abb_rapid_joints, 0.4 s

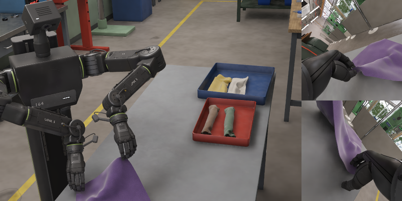R joints 100 12 -122 104 56 -75 123, 508 -20 832, 1 0 -100, 94 -33 1, 53, tips 12 7 105, 18 71 105, 3 74 105, -11 72 102, -23 73 92. L joints 106 39 -111 105 54 -56 75, 597 119 954, 15 -1 -99, -98 11 -15, 0, tips 14 -37 102, 18 -49 105, 4 -47 104, -11 -43 102, -24 -45 92. Torso joints 659. Base. Camera 1785 -311 1757, -82 38 -43, 44 90 -5
T_ROB_R: MoveAbsJ [100.5,11.8,-122.3,104.3,56.3,-75.2,122.9], vmax, fine, tool0;
T_ROB_R: g_MoveTo 53.2;
T_ROB_R: Set_thumb [12.1,6.8,104.6];
T_ROB_R: Set_index [17.6,71.4,105.3];
T_ROB_R: Set_middle [3.2,73.8,104.8];
T_ROB_R: Set_ring [-10.7,71.8,102.3];
T_ROB_R: Set_little [-23.3,73.0,91.9];
T_ROB_L: MoveAbsJ [106.2,39.1,-111.4,105.1,54.1,-56.4,75.1], vmax, fine, tool0;
T_ROB_L: g_MoveTo 0.0;
T_ROB_L: Set_thumb [13.7,-36.9,102.4];
T_ROB_L: Set_index [17.5,-49.0,105.5];
T_ROB_L: Set_middle [3.8,-47.3,104.4];
T_ROB_L: Set_ring [-10.6,-43.2,102.1];
T_ROB_L: Set_little [-23.6,-44.7,91.9];
Set_torso [659.2];
Set_base [0.0,0.0,0.0];

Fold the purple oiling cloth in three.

T_ROB_R: MoveAbsJ [100.2,11.8,-122.6,104.1,55.3,-75.1,123.3], vmax, fine, tool0;
T_ROB_R: g_MoveTo 32.2;
T_ROB_R: Set_thumb [13.2,23.8,103.1];
T_ROB_R: Set_index [17.5,61.6,104.8];
T_ROB_R: Set_middle [3.2,69.4,104.7];
T_ROB_R: Set_ring [-10.7,66.3,102.3];
T_ROB_R: Set_little [-23.2,67.4,92.0];
T_ROB_L: MoveAbsJ [105.7,35.6,-110.3,101.3,54.5,-56.0,74.4], vmax, fine, tool0;
T_ROB_L: Set_thumb [14.6,-44.8,99.2];
T_ROB_L: Set_index [17.4,-42.2,102.1];
T_ROB_L: Set_middle [4.0,-45.4,103.3];
T_ROB_L: Set_ring [-10.6,-43.1,102.1];
